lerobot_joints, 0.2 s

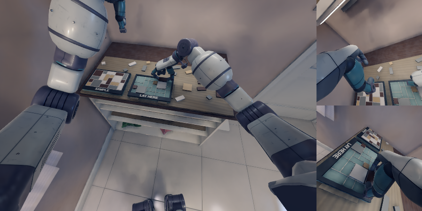R joints 66 31 -36 88 69 -77 -38, 768 -136 42, -1 -1 -100, 36 93 -1, 30, tips 24 24 135, 24 93 138, 9 55 79. L joints 85 13 -32 95 23 -107 34, 837 48 336, 0 0 -100, -100 0 0, 33, tips 23 -22 138, 24 -95 140, 9 -54 93. Torso joints 451. Base. Camera 200 -12 615, 54 -9 -84, -16 -99 0
{"right_j1.pos": 65.9, "right_j2.pos": 31.3, "right_j3.pos": -35.6, "right_j4.pos": 88.2, "right_j5.pos": 69.0, "right_j6.pos": -76.7, "right_j7.pos": -38.1, "right_grip.pos": 25, "right_thumb_x.pos": 23.6, "right_thumb_y.pos": 24.3, "right_thumb_z.pos": 135.1, "right_index_x.pos": 23.9, "right_index_y.pos": 93.2, "right_index_z.pos": 137.9, "right_middle_x.pos": 8.8, "right_middle_y.pos": 55.3, "right_middle_z.pos": 79.5, "left_j1.pos": 85.2, "left_j2.pos": 12.6, "left_j3.pos": -31.6, "left_j4.pos": 95.3, "left_j5.pos": 22.8, "left_j6.pos": -107.2, "left_j7.pos": 33.8, "left_grip.pos": 27, "left_thumb_x.pos": 23.3, "left_thumb_y.pos": -21.5, "left_thumb_z.pos": 138.4, "left_index_x.pos": 23.9, "left_index_y.pos": -94.7, "left_index_z.pos": 139.7, "left_middle_x.pos": 8.6, "left_middle_y.pos": -54.3, "left_middle_z.pos": 92.9, "t1.pos": 451.2, "forward.pos": 0.0, "left.pos": 0.0, "turn_left.pos": 0.0}

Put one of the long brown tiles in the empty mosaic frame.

{"right_j1.pos": 65.5, "right_j2.pos": 31.2, "right_j3.pos": -35.7, "right_j4.pos": 87.9, "right_j5.pos": 68.8, "right_j6.pos": -76.2, "right_j7.pos": -38.6, "right_grip.pos": 12, "right_thumb_x.pos": 24.6, "right_thumb_y.pos": 29.3, "right_thumb_z.pos": 134.1, "right_index_x.pos": 24.3, "right_index_y.pos": 87.4, "right_index_z.pos": 136.5, "right_middle_x.pos": 8.8, "right_middle_y.pos": 55.3, "right_middle_z.pos": 78.5, "left_j1.pos": 85.2, "left_j2.pos": 12.6, "left_j3.pos": -31.7, "left_j4.pos": 95.3, "left_j5.pos": 22.8, "left_j6.pos": -107.2, "left_j7.pos": 33.8, "left_grip.pos": 28, "left_thumb_x.pos": 23.1, "left_thumb_y.pos": -21.6, "left_thumb_z.pos": 138.2, "left_index_x.pos": 24.0, "left_index_y.pos": -94.3, "left_index_z.pos": 139.7, "left_middle_x.pos": 8.6, "left_middle_y.pos": -54.3, "left_middle_z.pos": 93.0, "t1.pos": 451.2, "forward.pos": 0.0, "left.pos": 0.0, "turn_left.pos": 0.0}
